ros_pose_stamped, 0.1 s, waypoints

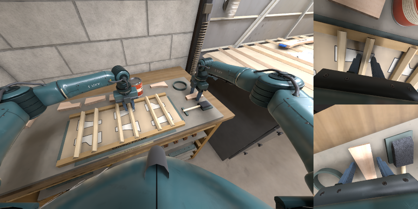R 628 -248 33, 1 0 -100, -97 -26 0, 62. L 509 153 45, 0 0 -100, 34 -94 0, 31. Base. Head 0 46. Camera 110 0 483, 69 0 -72, 0 -100 0
right_pose: {position: {x: 0.6276, y: -0.2479, z: 0.0330}, orientation: {x: 0.794, y: -0.608, z: 0.003, w: 0.000}}
right_gripper: {position: 0.0623}
left_pose: {position: {x: 0.5085, y: 0.1532, z: 0.0451}, orientation: {x: 0.985, y: 0.173, z: 0.002, w: 0.000}}
left_gripper: {position: 0.0308}
base: {forward: 0.0000, left: 0.0000, turn_left: 0.000}
head: {pan: 0.000, tilt: 0.803}

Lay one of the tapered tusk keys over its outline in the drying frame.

right_pose: {position: {x: 0.6278, y: -0.2476, z: 0.0321}, orientation: {x: 0.794, y: -0.608, z: 0.004, w: 0.000}}
left_pose: {position: {x: 0.5088, y: 0.1537, z: 0.0572}, orientation: {x: 0.985, y: 0.174, z: 0.004, w: 0.008}}
base: {forward: -0.0002, left: 0.0004, turn_left: 0.000}
head: {pan: 0.001, tilt: 0.801}
